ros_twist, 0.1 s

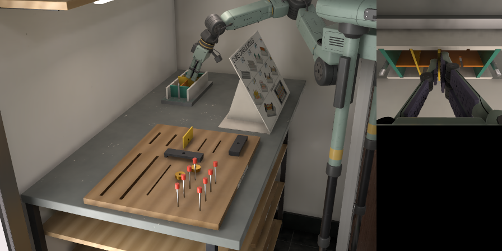R 767 201 85, 39 18 -90, -43 90 0, 3. Base. Camera -560 1443 690, 67 -61 -42, -68 -73 -3

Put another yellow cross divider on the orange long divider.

twist: {linear: {x: -0.001, y: -0.001, z: -0.013}, angular: {x: 0.00, y: 0.00, z: 0.00}}
gripper: {position: 0.000}
cmd_vel: {linear: {x: 0.000, y: 0.000}, angular: {z: 0.00}}
